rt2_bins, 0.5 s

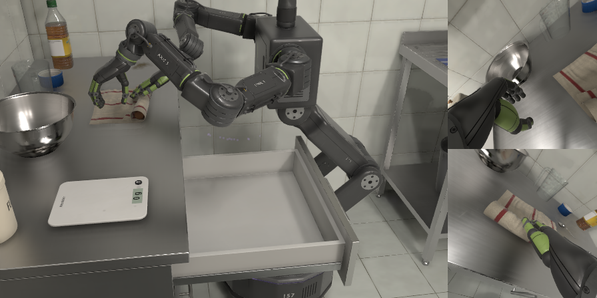R 449 17 922, 3 5 -100, 100 -9 2, 30, tips 56 104 74, 27 143 97, 4 153 102, -18 145 97, -40 123 85. L 578 251 1041, -1 0 -100, -100 1 1, 46, tips 15 -16 124, 21 -77 126, 4 -77 125, -13 -78 122, -28 -80 109. Base. Camera 379 1450 1572, -9 -86 -51, -99 10 -1

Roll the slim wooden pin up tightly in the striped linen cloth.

0 135 131 108 128 76 124 177 128 128 128 128 128 128 128 128 128 128 128 128 128 128 128 128 128 128 128 128 128 133 128 128 128 128 128 128 128 128 128 128 128 128 128 128 128 128 128 128
